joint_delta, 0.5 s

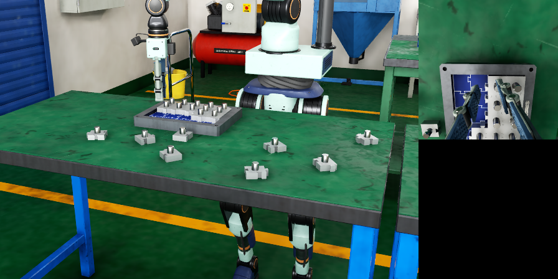R joints 14 37 -37 113 33 41 2, 354 -309 84, 0 0 -100, -96 -28 0, 36. Torso joints 404. Base. Camera 1763 445 480, -87 -36 -33, -38 92 0

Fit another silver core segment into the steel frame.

R535621556226456624466501 B500500500
